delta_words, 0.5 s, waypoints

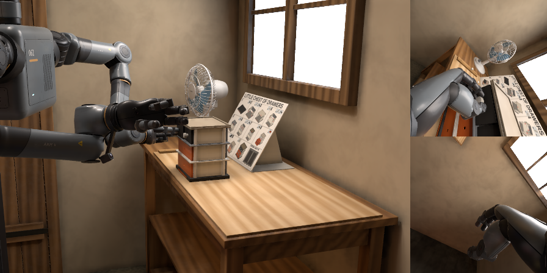R -74 164 917, 52 -12 -84, 83 -15 54, 50, tips 17 14 124, 27 80 125, 6 80 125, -13 40 67. L -114 338 1669, 95 1 33, 31 -30 -90, 11, tips 17 -30 124, 24 -58 124, 6 -58 124, -14 -42 57. Base. Camera 1262, 0 21 98, 100 -1 0

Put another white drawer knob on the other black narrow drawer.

R right 0 open 1t500500500i500500500m500500500r500500500 L left 10 down 1 near 4 tipnear 26 ccw 1 tipright 10 open 13t500506500i501492500m500492500r500501503 B500500500
